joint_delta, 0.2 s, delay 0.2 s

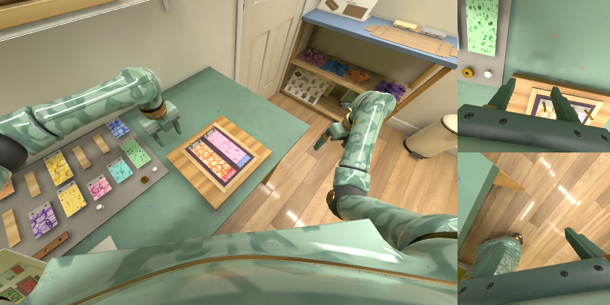R joints 29 14 26 92 113 159 82, 439 -457 15, 0 0 -100, 0 -100 0, 110. L joints 78 36 -79 98 109 -111 135, 495 168 91, 1 0 -100, 64 -77 0, 65. Torso joints 313. Base. Camera 144 -7 533, 51 -6 -86, -11 -99 0

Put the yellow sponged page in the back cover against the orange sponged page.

L466638533519493532366500 B500500500
